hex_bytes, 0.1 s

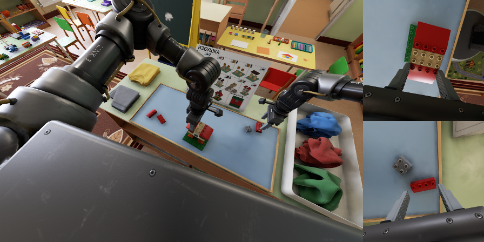R 456 592 326, 0 100 0, 35 0 94, 63. L 68 526 285, 3 100 -1, -53 1 -85, 56. Base. Camera 665, 0 87 50, 100 0 0

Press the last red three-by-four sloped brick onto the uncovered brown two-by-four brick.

8008008008008008006E6800800800800800800937800800800
